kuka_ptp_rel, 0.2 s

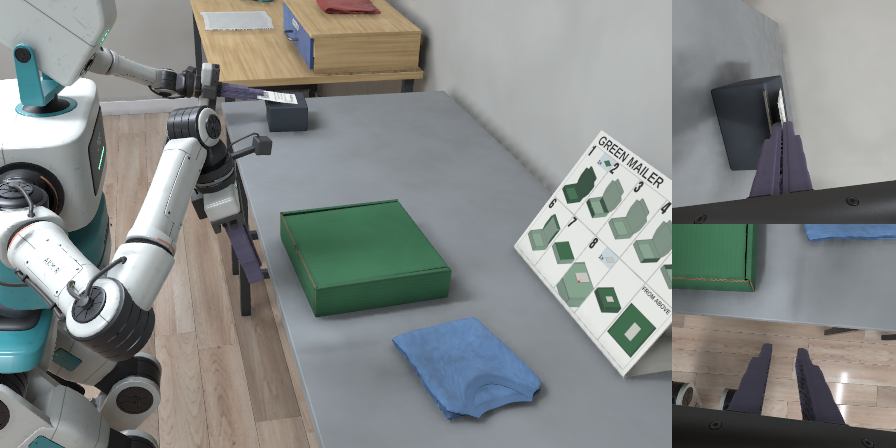R joints 84 62 -49 126 -88 112 60, 402 -277 165, 31 0 -95, 0 -100 0, 29. L joints 54 96 -88 65 -139 -40 146, 496 722 92, 99 -2 -16, 16 0 99, 0. Torso joints 237. Base. Camera 337 -1271 824, 17 85 -50, 98 -18 3

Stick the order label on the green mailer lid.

L: PTP_REL {A1 0.00, A2 0.03, A3 0.09, A4 0.01, A5 -0.11, A6 0.03, A7 0.09}
L: GRIP(0.0)
